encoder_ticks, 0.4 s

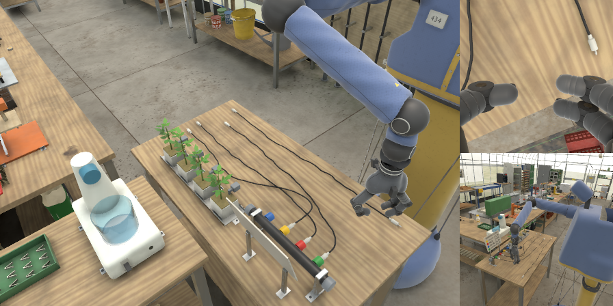R joints 95 4 -112 106 -67 -3 42, 600 161 990, 2 2 -100, -86 51 -1, 40, tips 0 -32 159, 15 30 160, -15 30 160. Torso joints 873. Base. Camera 1276 453 1849, -38 -63 -67, -81 58 -8
3131,2089,768,3255,1290,2017,2523,40,0,-32,159,15,30,160,-15,30,160,873,0,0,2048

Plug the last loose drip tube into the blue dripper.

3125,2062,758,3303,1292,1997,2401,40,0,-33,159,15,30,160,-15,30,160,869,0,0,2048
